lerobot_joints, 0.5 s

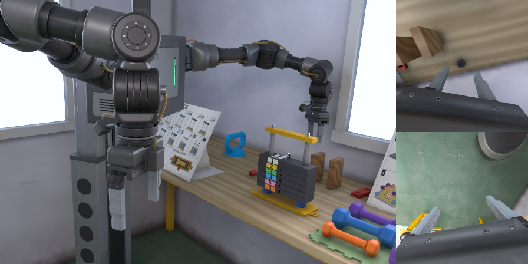R joints -13 109 8 117 -76 14 122, 353 -550 1015, 0 0 -100, 0 100 0, 110. L joints 97 44 -118 57 -74 17 139, 593 516 915, -1 0 -100, -57 82 0, 59. Torso joints 744. Base. Camera 657 -1067 1308, -34 91 -25, 93 36 3
{"right_j1.pos": -13.3, "right_j2.pos": 109.1, "right_j3.pos": 7.8, "right_j4.pos": 116.7, "right_j5.pos": -76.0, "right_j6.pos": 13.8, "right_j7.pos": 121.9, "right_grip.pos": 100, "left_j1.pos": 97.3, "left_j2.pos": 43.9, "left_j3.pos": -117.8, "left_j4.pos": 56.9, "left_j5.pos": -73.8, "left_j6.pos": 16.9, "left_j7.pos": 138.6, "left_grip.pos": 54, "t1.pos": 743.5, "forward.pos": 0.0, "left.pos": 0.0, "turn_left.pos": 0.0}

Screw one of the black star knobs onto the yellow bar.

{"right_j1.pos": -13.1, "right_j2.pos": 109.0, "right_j3.pos": 7.7, "right_j4.pos": 116.7, "right_j5.pos": -76.1, "right_j6.pos": 13.7, "right_j7.pos": 121.9, "right_grip.pos": 100, "left_j1.pos": 88.4, "left_j2.pos": 40.9, "left_j3.pos": -117.0, "left_j4.pos": 48.8, "left_j5.pos": -67.4, "left_j6.pos": 16.7, "left_j7.pos": 138.3, "left_grip.pos": 54, "t1.pos": 743.6, "forward.pos": 0.0, "left.pos": 0.0, "turn_left.pos": 0.0}
